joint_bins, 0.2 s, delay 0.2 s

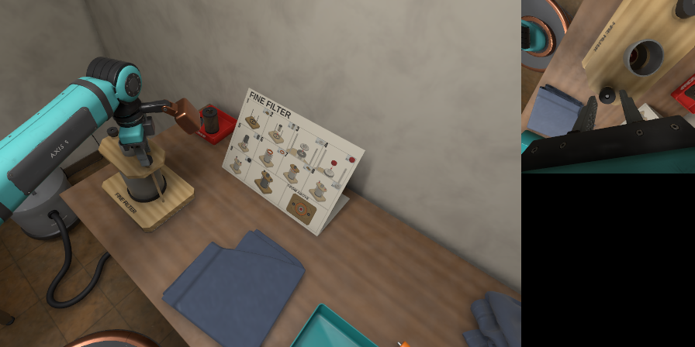R joints -11 -4 93 0 91 60, 600 109 1069, 0 0 -100, 74 67 0, 40. Base. Camera 281 -432 1654, 56 33 -76, 52 -85 1

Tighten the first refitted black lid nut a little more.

116 133 121 128 130 61 94 128 128 128
